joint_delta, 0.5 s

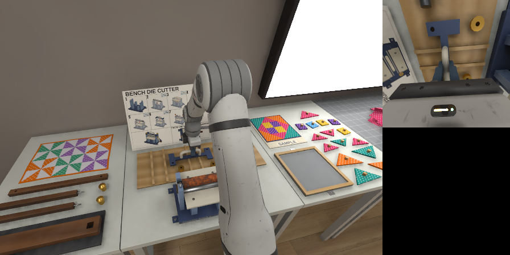R joints 0 37 102 0 41 -91, 603 -2 850, 1 0 -100, -100 -1 -1, 13. Torso joints 458. Base. Camera 7 132 1500, 76 -16 -63, -21 -98 0

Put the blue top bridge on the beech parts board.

R500501499500501500511
